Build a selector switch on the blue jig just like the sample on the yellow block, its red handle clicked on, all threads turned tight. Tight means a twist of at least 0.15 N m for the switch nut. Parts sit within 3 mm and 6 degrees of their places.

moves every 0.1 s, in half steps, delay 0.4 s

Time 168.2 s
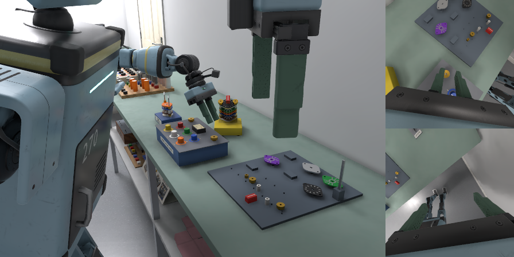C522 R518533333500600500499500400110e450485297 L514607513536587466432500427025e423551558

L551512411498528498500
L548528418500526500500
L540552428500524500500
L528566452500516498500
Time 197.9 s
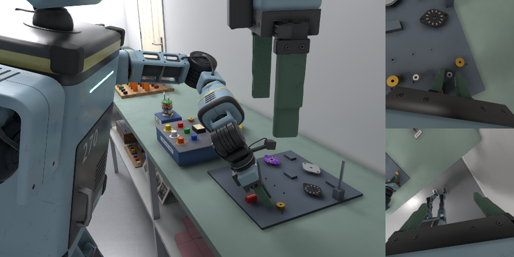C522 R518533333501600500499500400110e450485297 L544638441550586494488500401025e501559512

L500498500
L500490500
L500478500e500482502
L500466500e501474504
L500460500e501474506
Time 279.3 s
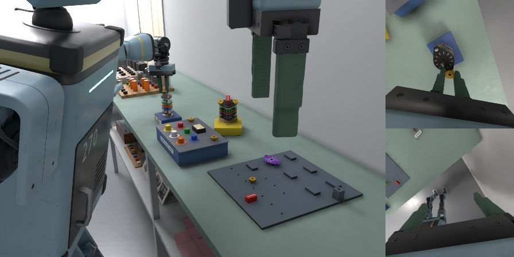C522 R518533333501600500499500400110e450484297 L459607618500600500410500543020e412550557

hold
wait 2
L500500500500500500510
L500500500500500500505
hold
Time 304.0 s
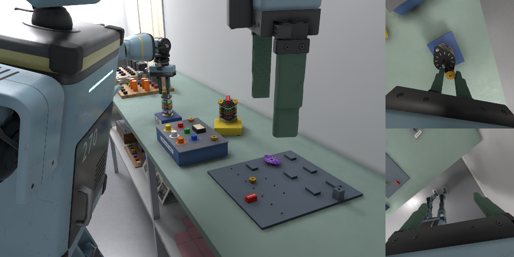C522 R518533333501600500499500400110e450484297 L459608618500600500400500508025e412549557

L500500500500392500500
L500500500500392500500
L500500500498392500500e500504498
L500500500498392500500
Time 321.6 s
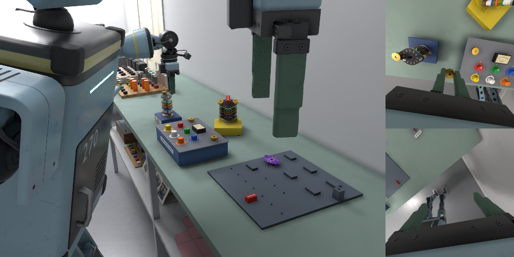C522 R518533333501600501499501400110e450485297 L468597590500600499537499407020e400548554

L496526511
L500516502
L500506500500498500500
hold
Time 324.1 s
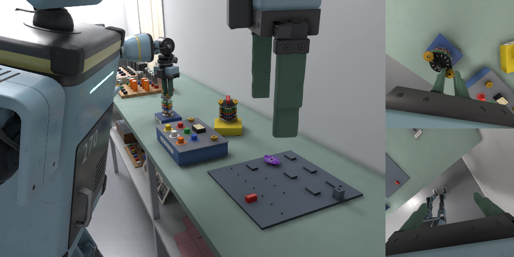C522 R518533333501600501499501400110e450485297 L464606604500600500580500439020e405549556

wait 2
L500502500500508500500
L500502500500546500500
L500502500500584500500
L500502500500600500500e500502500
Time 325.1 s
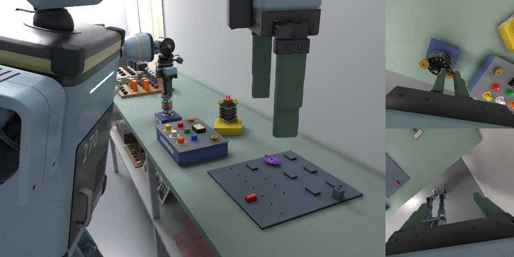C522 R518533333501600501499501400110e450485297 L464606604500600500538500407020e406549556

L500502498500604500500
L500502498500606500500e498500500
L500502498500606500500
L500502498500606500500e500502500
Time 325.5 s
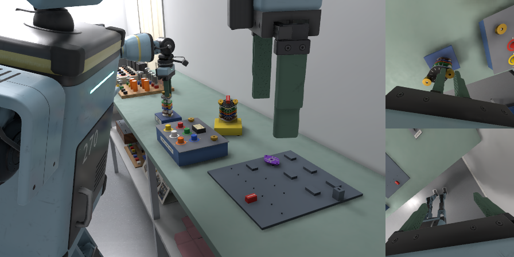C522 R518533333500600500499500400110e450485297 L464606605500600500460500408020e405549556

L500502498500604500500
L500502498500604498500
L500502498500606498500e498502498
L500502498500606500500
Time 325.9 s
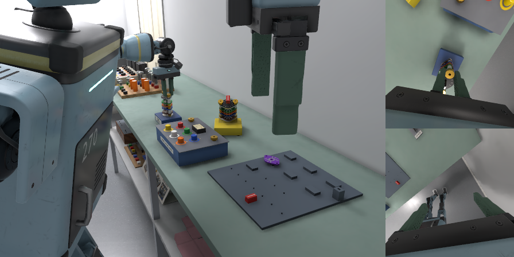C522 R518533333501600500499500400110e450484297 L464606605500600500406500466020e406548556

L500502498500598500500
L500502498500560500500
L500502498500520500500
hold
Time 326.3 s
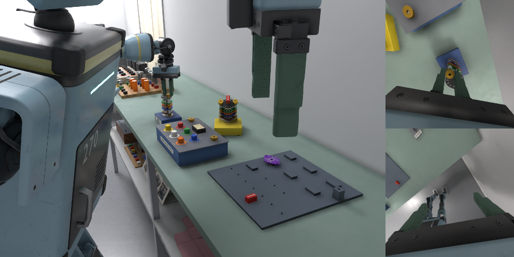C522 R518533333500600500499500400110e450485297 L464606605500600500410500544020e406548556

hold
L500500500500500500500
hold
hold
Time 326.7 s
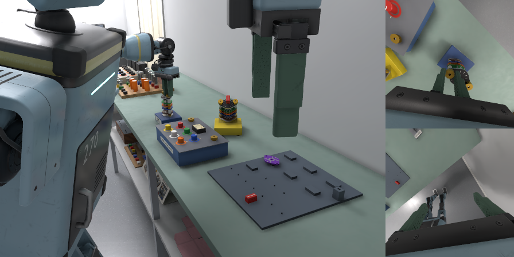C522 R518533333501600500499500400110e450485297 L465606605500600500425500566020e406547556

hold
L500500500500498500510
L500500500500500500505
L500500500500500500500
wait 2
L500502500
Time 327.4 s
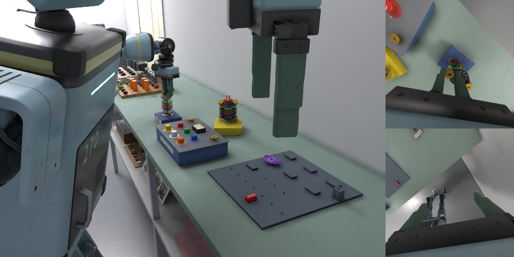C522 R518533333501600500499500400110e450485297 L464606605500600500425500566025e406547556

L500502500500482500500
L500502500500440500500
L500500500500406500500e500502500
L500500500498394500500
L500500500498394500500
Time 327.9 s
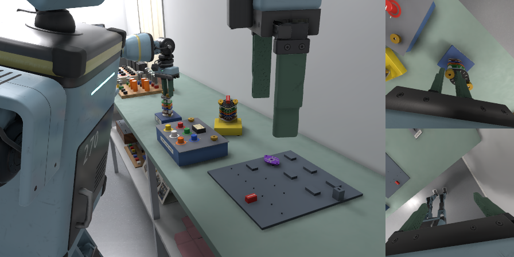C522 R518533333501600500499500400110e450485297 L464607605500600500421500562025e406547556

L500500500500394500500e498502500
L500500500500392500500
L500500500500392500500
L500500500498392502500e502502500
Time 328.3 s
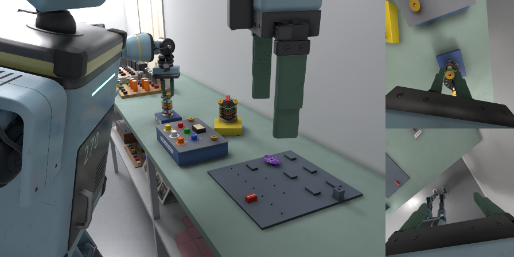C522 R518533333501600500499500400110e450485297 L465607605500600500400500491025e406547556

L500500500498392500500
L500500500500392500500
L498500500500392500500e498502500
L500500500500392500500
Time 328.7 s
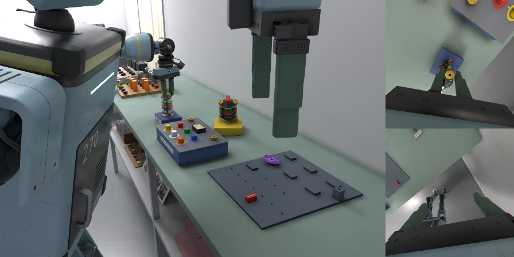C522 R518533333501600500499500400110e450485297 L465607605500600500439500421025e406547556

L500500500498394500500e500502500
L500500500498394500500
L500500500500392502500e502502500
L500500500500392502500
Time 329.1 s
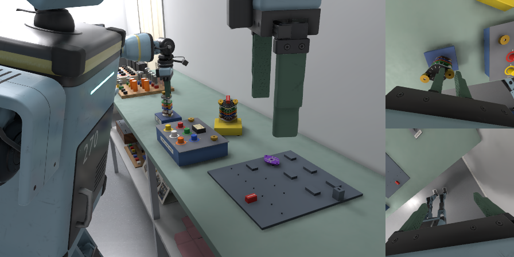C522 R518532333501600501499501400110e450485297 L464607605500600500517500401025e405547556

L500500500500392500500
L500498500500392500500e498502500
L500500500498394500500
L500500500498394500500
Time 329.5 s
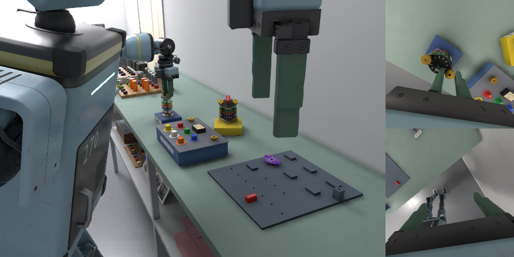C522 R518533333500600500499500400110e450486297 L464607605499600500584501445025e406547556

L500502500500392502500e500502500
L502500500500392500500
L500500500500392500500
L498502500498392500500e500500500
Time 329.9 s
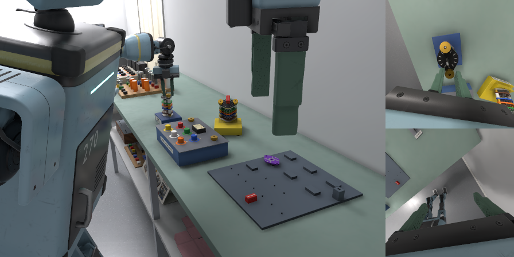C522 R518533333501600500499500400110e450485297 L464607605500600500597500524025e406547556

L500500500498392500500
L500500500498392500500e500504500
L500498500500394500500
L500500500500410502500
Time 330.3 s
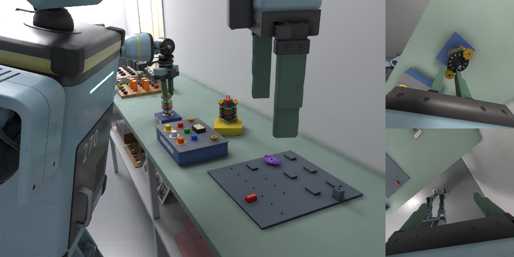C522 R518533333501600500499500400110e450485297 L464607605500600500549500587025e405547556

L500500500500450502500
L502500500500486500500
hold
L498500500500500500485
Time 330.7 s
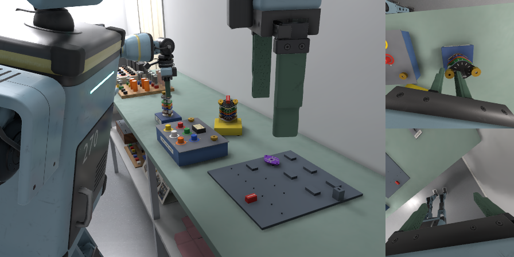C522 R518533333501600500499500400110e450485297 L464607605500600500474500597025e405547556

hold
hold
hold
L500500500
hold
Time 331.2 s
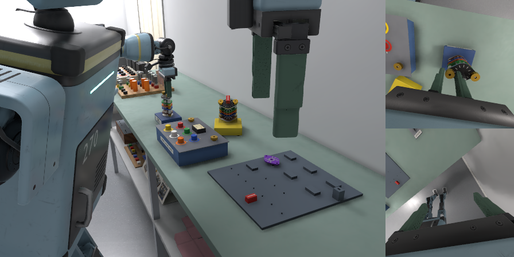C522 R518533333501600500499500400110e450485297 L464607605500600500467500595021e406547556

hold
L500500500500546500500e502506500
L500500500500592500500
L500500500500608500500
L500500500500608498500e498502500
L500500500500608498500
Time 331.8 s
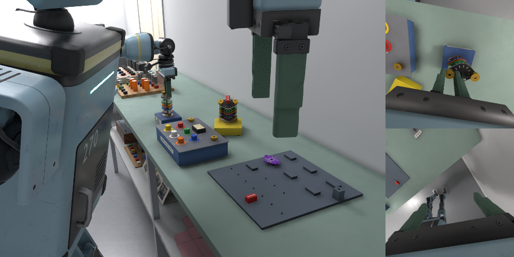C522 R518533333501600500499500400110e450485297 L464607605500600500481500598020e406547556

L500500500502608500500e500502500
L500500500502608500500
L500500500502608500500
L500500500502608498500e496502501
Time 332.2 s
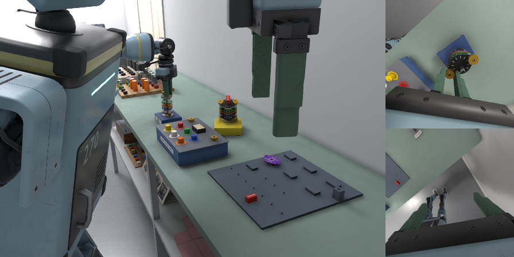C522 R518532333501600501499501400110e450485297 L464607605500600499559500581020e406547556

L500500500500608498500
L500500500500608498500e498502498
L500500500502608498500
L500502500502606498500
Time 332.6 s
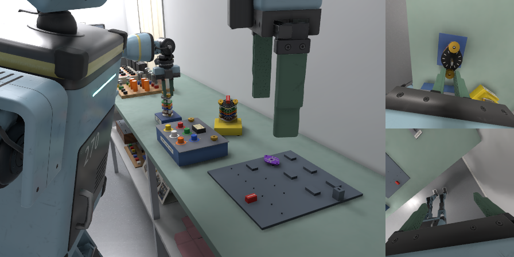C522 R518533333501600501499501400110e450485297 L464607605500600500599500511020e406547556

L500502500500606498500e498504498
L500502500500608500500
L500502500500608498500
L500502500500608498500e498502500
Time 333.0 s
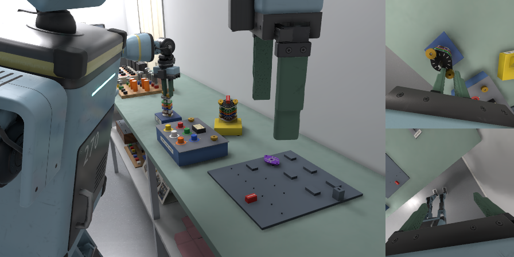C522 R518533333501600501499501400110e450485297 L464607605500600500576500435020e406547556

L500502500500608500500
L500502500500608500500e498502498
L500502500502608498500
L500502500502606498500
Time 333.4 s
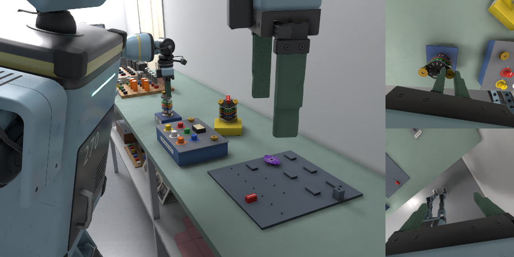C522 R518533333501600501499501400110e450485297 L464607605500600500504500400020e406547556

L500502500500608500500e502502500
L500502500500608500500
L500502500502608500500
L500502500502608500500e498502500
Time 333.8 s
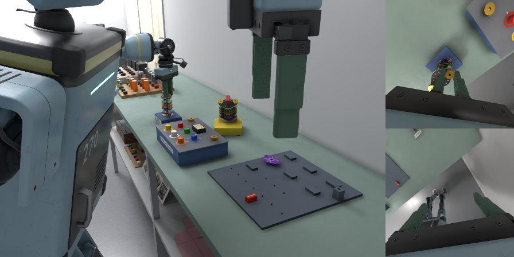C522 R518533333501600500499500400110e450485297 L464607605500600500430500429020e405547556

L500502500500606498500
L500502500500606498500
L500502500500600498500e498504498
L500502500500562500500
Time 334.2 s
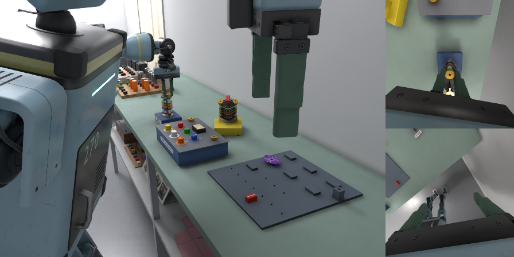C522 R518533333501600501499501400110e450485297 L464607605500600500400500504020e406547556

L500502500500522500500
hold
hold
L500502500500500500510
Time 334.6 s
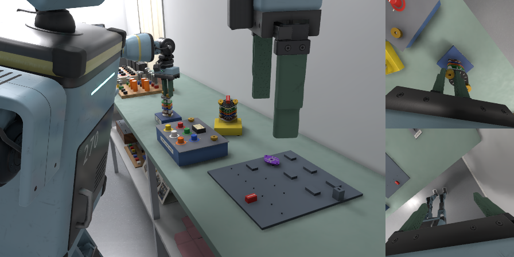C522 R518533333501600500499500400110e450485297 L464607605499600500424500565020e406548556

L500502500500500500505
hold
hold
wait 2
L500500500500490498500
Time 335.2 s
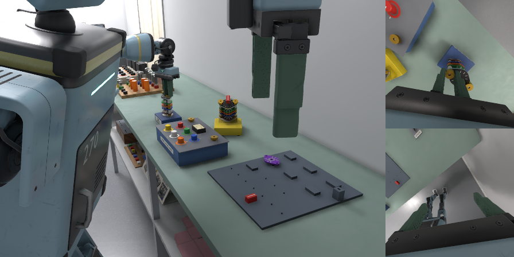C522 R518533333501600500499501400110e450485297 L464607605499600500425500567020e406547556

L500498500500452500500
L500498500500414500500e500502500
L500500500500396500500
L498502500500392500500
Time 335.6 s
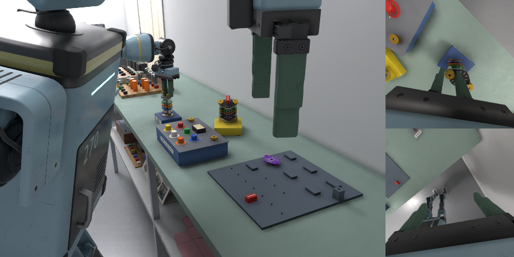C522 R518533333501600500499500400110e450485297 L465607605500600500423500564025e406547556

L500500500500392500500e498502500
L500500500498394500500
L502500500498394500500
L500500500498392502500e502502500
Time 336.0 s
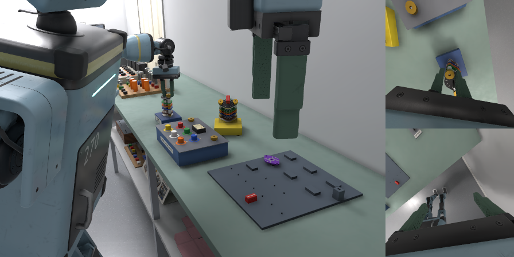C522 R518533333501600500499501400110e450486297 L464607605500600500400500497025e405547555

L500500500500392500500
L500500500500392500500
L500500500500392500500e500502500
L500500500498392500500
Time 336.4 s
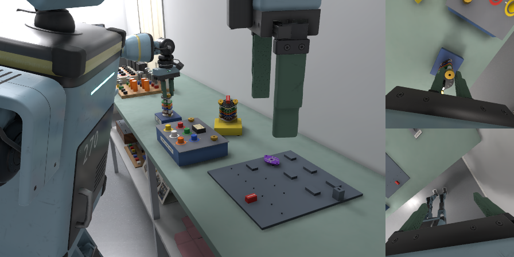C522 R518533333501600500499500400110e450485297 L464607605500600500434500425025e406547556

L500500500498392500500
L500500500500392502500e500502500
L500500500500394502500
L500500500500394500500
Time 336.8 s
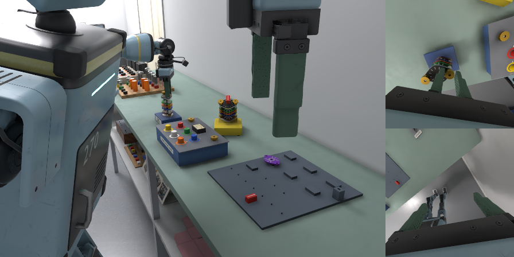C522 R518533333501600500499500400110e450486297 L464607604500600500511500401025e406547555

L500500500500392500500e498502500
L500500500498392500500
L500500500498392500500
L500502500500392502500e500502498
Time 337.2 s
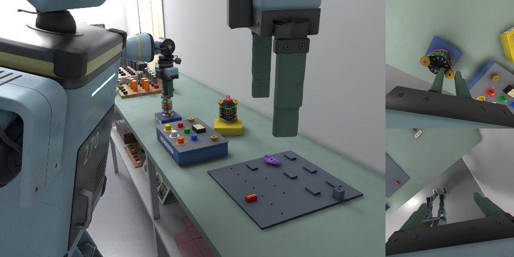C522 R518533333501600501499501400110e450485297 L465607605500600500580500440025e406547556

L500500500500392500500
L500500500498394500500
L498498500498392500500e498502500
L500500500500392500500
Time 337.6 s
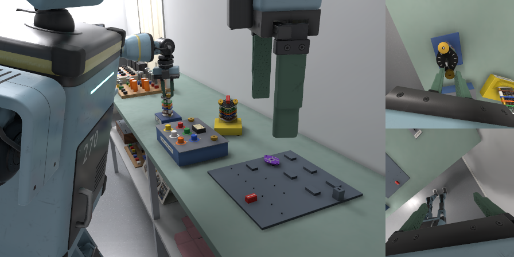C522 R518533333501600500499500400110e450485297 L465607605500600500598500518025e406547556

L500500500500392502500
L500502500498394502500e502502500
L502498500500392500500
L500500500500400500500
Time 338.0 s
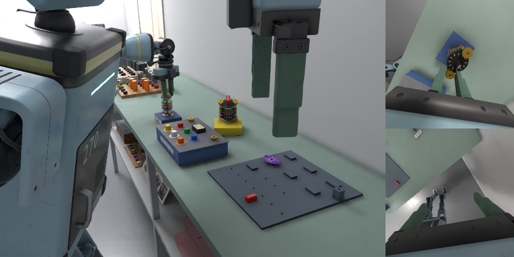C522 R518532333501600500499501400110e450485297 L464607605501600500554500584025e405547556

L498500500498438500500
L500500500e500506498
hold
L500500500500500500486
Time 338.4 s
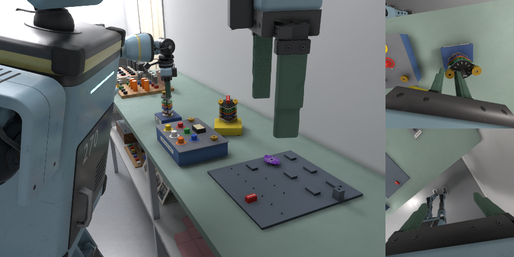C522 R518533333501600500499500400110e450485297 L465607604500600500477500597025e405547556

hold
hold
hold
hold
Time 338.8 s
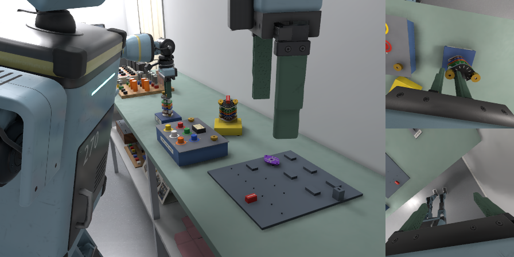C522 R518533333501600501499501400110e450485297 L465607605500600500468500595021e406547556

hold
L500500500500546500500
L500500500502592500500
L500500500502606500500e500504500
L500500500502606500500
L500500500502608498500
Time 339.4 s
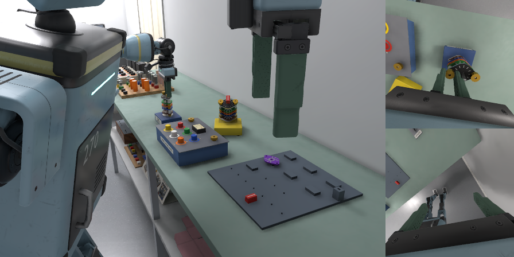C522 R518533333501600500499501400110e450485297 L465607605500600500472500596020e406547556

L500500500502608498500e498502500
L500500500502608500500
L500500500502608500500
L500500500502608498500e498502500
